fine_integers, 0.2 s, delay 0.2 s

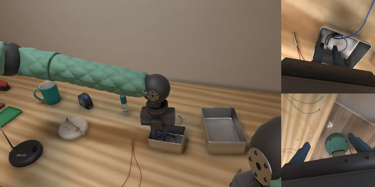R 639 52 217, 0 0 -100, 0 -100 0, 110. L 629 502 32, -1 0 -100, 89 -45 0, 24. Camera 466 -57 626, 17 81 -56, 96 -27 -11
63944,5242,21749,31399,2,-36,11000,62896,50174,3184,26722,16515,-144,2422

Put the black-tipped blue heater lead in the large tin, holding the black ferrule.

63925,5248,21747,31408,4,-17,11000,62659,50283,1659,26715,16511,-107,2422
